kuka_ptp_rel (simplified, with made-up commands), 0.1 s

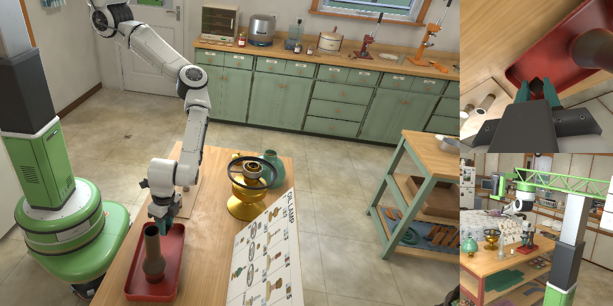R joints 21 69 110 64 -79 -64 -67, 604 -447 85, 0 0 -100, -40 -92 0, 30. Torso joints 605. Base. Camera 783 -1097 840, 0 83 -56, 99 6 9

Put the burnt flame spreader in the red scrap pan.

PTP_REL {A1 0.08, A2 -0.23, A3 -0.02, A4 -0.36, A5 0.07, A6 0.13, A7 0.21}
GRIP(23.2)
